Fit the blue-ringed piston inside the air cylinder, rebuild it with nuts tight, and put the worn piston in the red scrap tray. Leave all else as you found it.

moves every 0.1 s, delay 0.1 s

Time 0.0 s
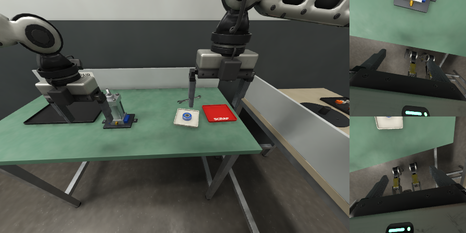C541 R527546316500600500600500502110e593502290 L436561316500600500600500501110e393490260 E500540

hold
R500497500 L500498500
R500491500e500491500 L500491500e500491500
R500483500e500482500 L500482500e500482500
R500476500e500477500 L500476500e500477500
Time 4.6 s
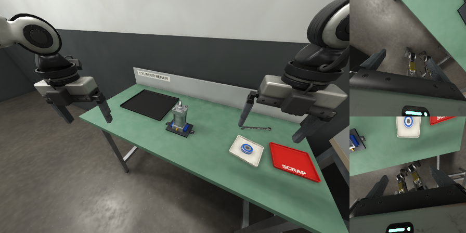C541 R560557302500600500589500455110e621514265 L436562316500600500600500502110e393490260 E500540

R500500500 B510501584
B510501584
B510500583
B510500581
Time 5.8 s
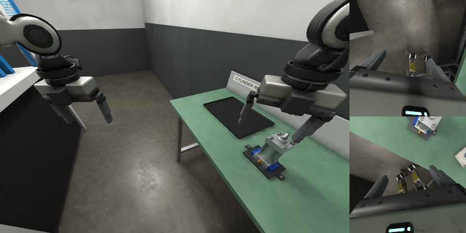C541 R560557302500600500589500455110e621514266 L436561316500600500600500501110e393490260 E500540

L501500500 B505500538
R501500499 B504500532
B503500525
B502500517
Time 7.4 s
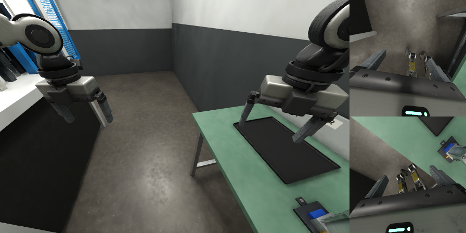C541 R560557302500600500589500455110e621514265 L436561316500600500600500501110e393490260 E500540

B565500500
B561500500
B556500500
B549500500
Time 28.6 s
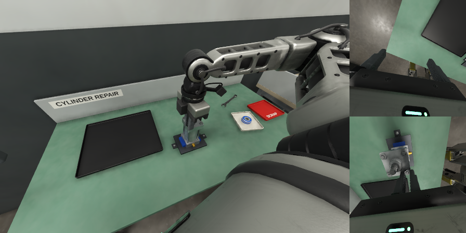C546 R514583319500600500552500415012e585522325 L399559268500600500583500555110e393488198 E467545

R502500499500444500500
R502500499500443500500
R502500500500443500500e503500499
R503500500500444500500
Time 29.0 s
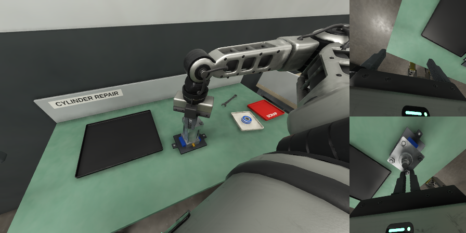C546 R515583319500600500598500482012e586522325 L399559268500600500583500555110e393488198 E467545

R502500501500444500500
R502500501500447500500
R501500501500467500500
R500500500500491500510
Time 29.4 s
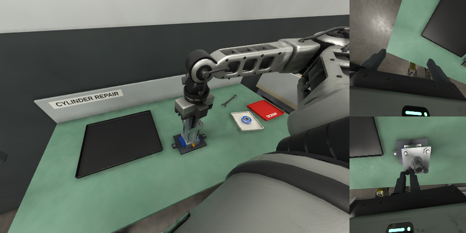C546 R516583319500600500583500556012e587523324 L399559268500600500583500555110e393488198 E467545

R499500500500521500508e500496500
R498500499500544500500
R498500500500555500500
R498500500500556500500
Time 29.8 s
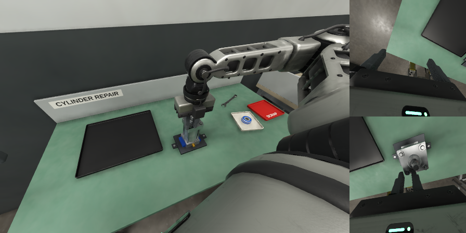C546 R515583319500600500595500530020e587522324 L399559268500600500583500555110e393488198 E467545

R498500500500556500500e498497501
R497500501500557500500
R498500501500557500500
R499500501500556500500
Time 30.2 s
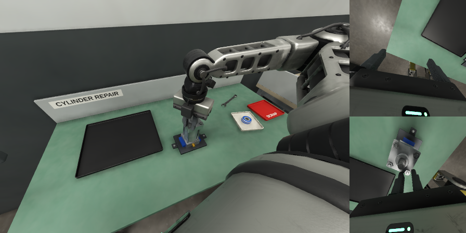C546 R514583319500600500580500440020e586521325 L399559268500600500583500555110e393488198 E467545

R499500502500556500500e500496500
R499500503500553500480
R499500502500534500500
hold
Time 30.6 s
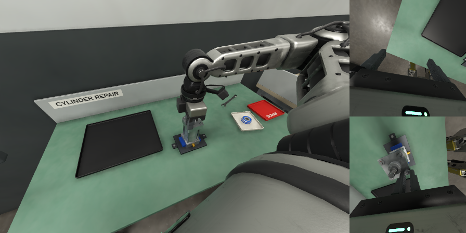C546 R514583320500600500515500401012e585521325 L399559268500600500583500555110e393488198 E467545

hold
hold
hold
R500500499500477500500
R500500498500454500500
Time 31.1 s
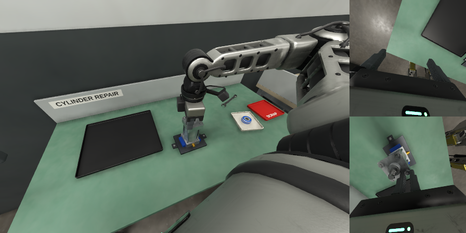C546 R514583320500600500515500401012e585521325 L399559268500600500583500555110e393488198 E467545

R501500498500444500500
R501500498500444501500e503500498
R502500498500444501500
R502500499500443500500
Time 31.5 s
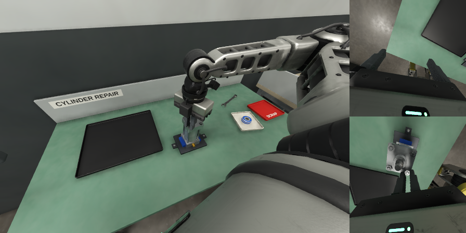C546 R514583319500600500582500443012e586521325 L399559268500600500583500555110e393488198 E467545

R502500499500443500500
R502500499500444500500e502499499
R502500500500444500500
R502500500500447500500
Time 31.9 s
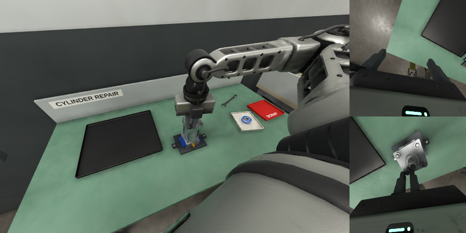C546 R515583319500600500599500512012e587522324 L399559268500600500583500555110e393488198 E467545

R502500500500466500500
R501500500500491500510
R499500499500521500508
R498500499500545500500e499496501
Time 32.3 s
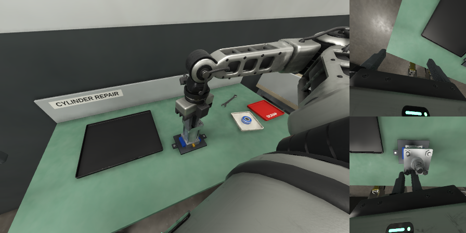C546 R516583319500600500584500555021e588523324 L399559268500600500583500555110e393488198 E467545

R498500500500555500500
R497500500500556500500
R498500500500556500500
R498500501500557500500
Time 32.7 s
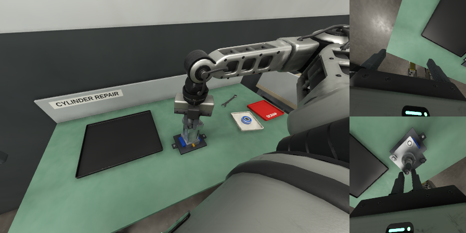C546 R515583319500600500598500478020e586522325 L399559268500600500583500555110e393488198 E467545

R498500502500557500500e497497501
R498500502500556500500
R498500502500556500500
R499500502500553500500
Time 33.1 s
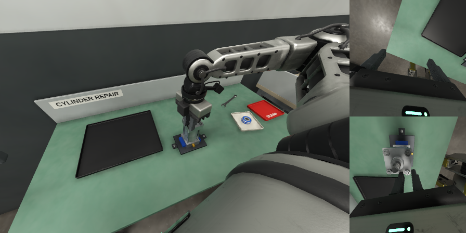C546 R514583319500600500549500413020e586522325 L399560268500600500583500555110e393488198 E467545

R500500502500534500500e500496499
R500500501500509500480
R500499499500478500500
R501499498500455500500
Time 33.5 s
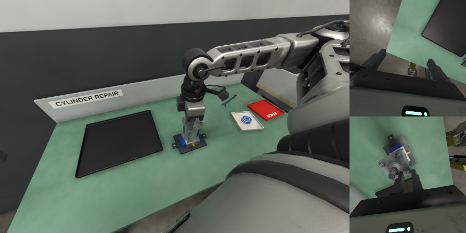C546 R514583320500600500517500401013e585520325 L399559268500600500583500555110e393488198 E467545

R501500498500445500500
R502500498500444500500
R502500499500444500500e503499499
R502500499500444500500
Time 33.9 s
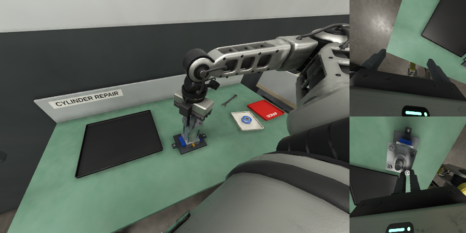C546 R514583319500600500582500443012e586522325 L399559268500600500583500555110e393488198 E467545

R502500500500443500500
R502500500500443500500
R502500501500444500500e504499498
R502500501500448500500
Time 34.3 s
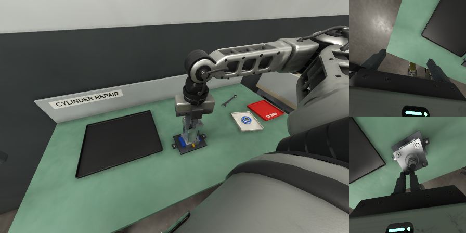C546 R515583319500600500599500513012e587523324 L399560268500600500583500555110e393488198 E467545

R501500501500467500500
R500500500500491500510
R499500500500521500508
R498500499500544500500
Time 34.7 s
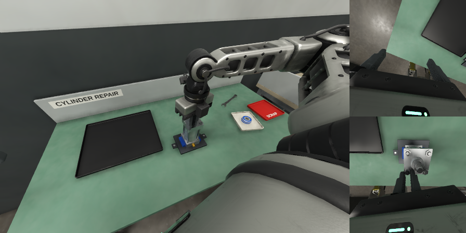C546 R515583319500600500584500554022e587522324 L399559268500600500583500555110e393488198 E467545

R498500499500554500500
R498500500500556500500e499496501
R498500501500557500500
R498500501500557500500
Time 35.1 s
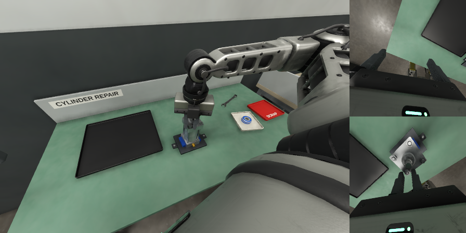C546 R515583319500600500598500478020e586522324 L399559268500600500583500555110e393488198 E467545

R498500501500556500500
R498500502500556500500e497497501
R499500502500557500500
R499500502500553500500
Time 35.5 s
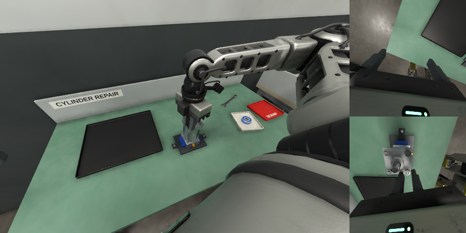C546 R514583319500600500549500413020e586522325 L399559268500600500583500555110e393488198 E467545

R500500501500533500500
R500500500500508500480
R500500499500479500500
R501500498500456500500
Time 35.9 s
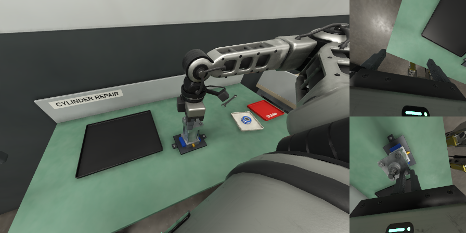C546 R514583320500600500517500401012e585522325 L399560268500600500583500555110e393488198 E467545

R501500498500445500500e502497499
R501500498500444500500
R502500498500444500500
R502500499500443500500
